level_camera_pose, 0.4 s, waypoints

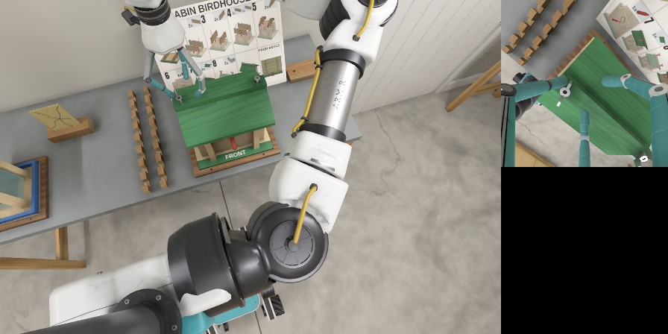R -184 537 428, 0 100 -1, 85 0 52, 60, tips 0 -36 200, 31 18 200, -31 19 200. Base. Camera 792, -3 93 36, 100 3 0
R454634357500600499585500552060t500500500i500500500m500500500 B500500500

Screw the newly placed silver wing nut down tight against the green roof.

R461634360500600500576500565060t500501500
